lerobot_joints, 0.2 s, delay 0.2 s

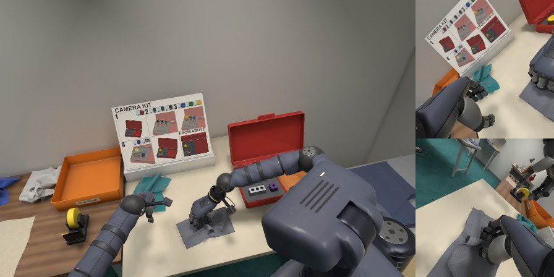R joints 86 14 -110 82 107 -34 -28, 510 88 15, 0 2 -100, 9 100 2, 18, tips 15 34 123, 21 67 125, 4 67 125, -13 67 122, -28 69 110. L joints 76 64 -77 109 65 -60 33, 566 266 133, 2 0 -100, -96 28 -2, 44, tips 15 -17 124, 21 -76 125, 4 -76 125, -13 -77 122, -28 -78 109. Torso joints 648. Base. Camera -77 249 977, 72 -26 -64, -39 -92 -7
{"right_j1.pos": 85.9, "right_j2.pos": 13.7, "right_j3.pos": -109.5, "right_j4.pos": 81.7, "right_j5.pos": 107.1, "right_j6.pos": -33.5, "right_j7.pos": -27.8, "right_grip.pos": 19, "right_thumb_x.pos": 15.3, "right_thumb_y.pos": 33.6, "right_thumb_z.pos": 123.1, "right_index_x.pos": 21.3, "right_index_y.pos": 66.8, "right_index_z.pos": 125.3, "right_middle_x.pos": 4.0, "right_middle_y.pos": 66.7, "right_middle_z.pos": 125.1, "right_ring_x.pos": -12.7, "right_ring_y.pos": 67.3, "right_ring_z.pos": 121.7, "right_little_x.pos": -28.0, "right_little_y.pos": 68.9, "right_little_z.pos": 109.5, "left_j1.pos": 76.3, "left_j2.pos": 63.5, "left_j3.pos": -77.0, "left_j4.pos": 108.6, "left_j5.pos": 64.6, "left_j6.pos": -59.6, "left_j7.pos": 33.2, "left_grip.pos": 46, "left_thumb_x.pos": 14.9, "left_thumb_y.pos": -17.1, "left_thumb_z.pos": 124.3, "left_index_x.pos": 20.8, "left_index_y.pos": -75.9, "left_index_z.pos": 125.2, "left_middle_x.pos": 4.0, "left_middle_y.pos": -76.3, "left_middle_z.pos": 125.2, "left_ring_x.pos": -12.7, "left_ring_y.pos": -76.9, "left_ring_z.pos": 121.8, "left_little_x.pos": -27.8, "left_little_y.pos": -78.3, "left_little_z.pos": 109.0, "t1.pos": 648.4, "forward.pos": 0.0, "left.pos": 0.0, "turn_left.pos": 0.0}

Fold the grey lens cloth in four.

{"right_j1.pos": 85.5, "right_j2.pos": 13.7, "right_j3.pos": -109.7, "right_j4.pos": 81.4, "right_j5.pos": 107.1, "right_j6.pos": -33.7, "right_j7.pos": -28.3, "right_grip.pos": 4, "right_thumb_x.pos": 16.5, "right_thumb_y.pos": 46.6, "right_thumb_z.pos": 119.2, "right_index_x.pos": 20.4, "right_index_y.pos": 57.5, "right_index_z.pos": 123.2, "right_middle_x.pos": 4.0, "right_middle_y.pos": 61.7, "right_middle_z.pos": 123.5, "right_ring_x.pos": -12.7, "right_ring_y.pos": 61.2, "right_ring_z.pos": 121.7, "right_little_x.pos": -27.6, "right_little_y.pos": 63.4, "right_little_z.pos": 109.5, "left_j1.pos": 76.3, "left_j2.pos": 63.4, "left_j3.pos": -77.0, "left_j4.pos": 108.4, "left_j5.pos": 64.6, "left_j6.pos": -59.6, "left_j7.pos": 33.0, "left_grip.pos": 46, "left_thumb_x.pos": 14.8, "left_thumb_y.pos": -17.4, "left_thumb_z.pos": 124.3, "left_index_x.pos": 20.7, "left_index_y.pos": -75.8, "left_index_z.pos": 125.1, "left_middle_x.pos": 4.0, "left_middle_y.pos": -76.2, "left_middle_z.pos": 125.2, "left_ring_x.pos": -12.7, "left_ring_y.pos": -77.6, "left_ring_z.pos": 121.7, "left_little_x.pos": -27.7, "left_little_y.pos": -79.0, "left_little_z.pos": 109.0, "t1.pos": 648.0, "forward.pos": -0.1, "left.pos": 0.0, "turn_left.pos": 0.0}
